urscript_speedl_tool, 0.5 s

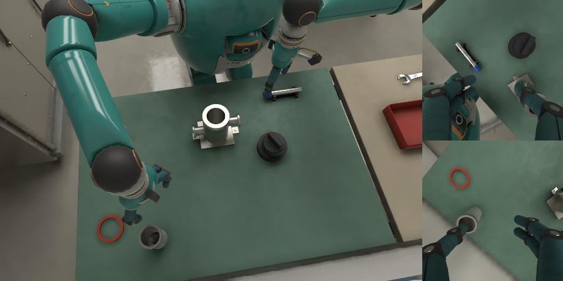R -146 633 124, 0 100 1, 50 -1 87, 79, tips 0 -51 146, 12 44 147, -12 44 147. L 172 629 452, 0 100 0, -49 0 -87, 66, tips 0 47 146, 12 -36 147, -12 -36 147. Base. Camera 833, -1 92 39, 100 1 0

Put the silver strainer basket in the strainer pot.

speedl(in_tool([-0.047, -0.112, 0.053, 0.00, 0.00, -0.39]), a=5) # right
rq_move(98) # right
set_thumb([0.000, -0.006, -0.002]) # right
set_index([0.000, 0.019, 0.001]) # right
set_middle([0.000, 0.019, 0.001]) # right
speedl(in_tool([0.001, -0.038, -0.022, -0.01, 0.00, -0.38]), a=5) # left
rq_move(168) # left
set_thumb([0.000, -0.022, -0.004]) # left
set_index([0.000, 0.014, -0.004]) # left
set_middle([0.000, 0.014, -0.004]) # left
set_base([0.000, 0.000, 0.000])
